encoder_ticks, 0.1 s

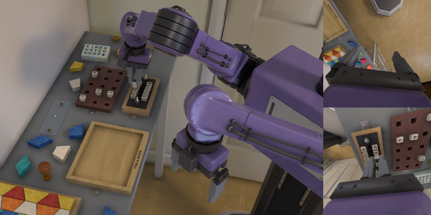R joints 131 3 -79 129 79 -65 44, 173 -553 86, 0 -1 -100, 57 -82 1, 15. L joints 132 5 76 82 99 108 -143, 419 -67 279, 0 0 -100, 0 100 0, 94. Torso joints 727. Camera 821 213 973, -50 -49 -71, -73 68 5
3543,2079,1150,3521,2951,1303,2545,15,3555,2103,2917,2976,3169,3277,416,94,727

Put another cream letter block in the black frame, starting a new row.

3545,2033,1188,3575,2971,1326,2542,0,3555,2101,2917,2974,3169,3278,416,94,727
